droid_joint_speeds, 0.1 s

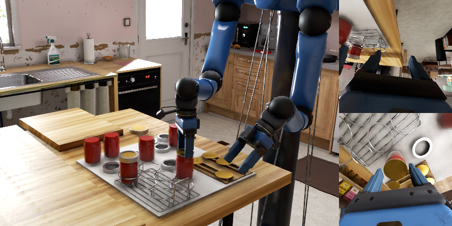R joints -29 39 66 0 -106 -125, 579 66 121, 0 0 -100, -42 -91 0, 72. L joints 20 8 110 25 -83 -34, 584 301 152, 65 -21 -73, 32 95 0, 77. Torso joints 835. Base. Camera 1476 1027 669, -62 -72 -30, -76 65 1

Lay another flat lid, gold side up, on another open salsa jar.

[0.00, 0.01, -0.01, 0.00, 0.00, 0.00, 0.17, 0.00, 0.00, 0.00, 0.00, 0.00, 0.00, 0.18, 0.000, 0.000, 0.000, 0.00]
